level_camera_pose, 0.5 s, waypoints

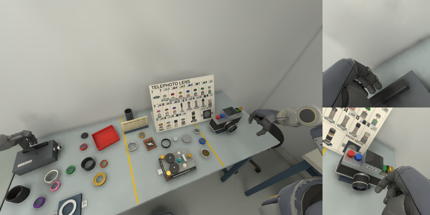R 432 489 359, 0 100 0, -5 0 100, 34, tips 15 13 124, 15 80 125, 6 44 75, -10 40 66, -21 39 59. L -672 626 340, 0 100 0, 46 0 -89, 28, tips 15 -25 124, 21 -68 125, 4 -68 125, -12 -68 122, -27 -71 109. Base. Camera 702, 0 71 71, 100 0 0
R608622340500600500495500600034t500500500i500500500m500500500r500500500l500500500 L332657335500600500546500411028t500500500i500500500m500500500r500500500l500500500 B500500500

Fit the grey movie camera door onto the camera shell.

R608622340500600500495500600035r500500501l500500501 L332659335500600500546500411026t500499500l500502500
